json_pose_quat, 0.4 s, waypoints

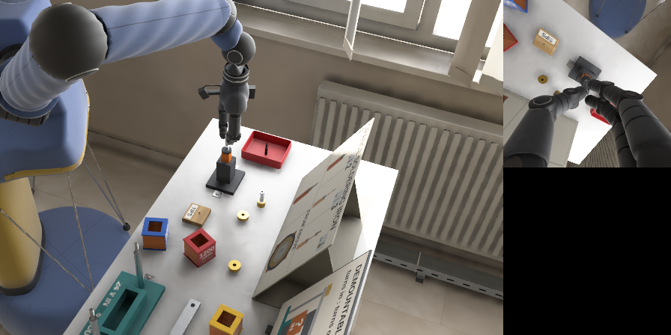R 566 -305 166, -4 5 -100, -1 100 6, 0, tips 0 -12 177, 15 10 179, -15 7 177. Camera 409 -1487 1182, 13 71 -69, 99 -13 5
{"arm": {"position": [0.566, -0.305, 0.166], "rotation": [0.018, 0.007, -0.999, -0.027], "gripper": 0.000, "thumb": [0.000, -0.012, 0.177], "index": [0.015, 0.010, 0.179], "middle": [-0.015, 0.007, 0.177]}}

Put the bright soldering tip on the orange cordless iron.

{"arm": {"gripper": 0.010, "thumb": [0.000, -0.019, 0.177], "index": [0.015, 0.017, 0.179], "middle": [-0.015, 0.015, 0.178]}}
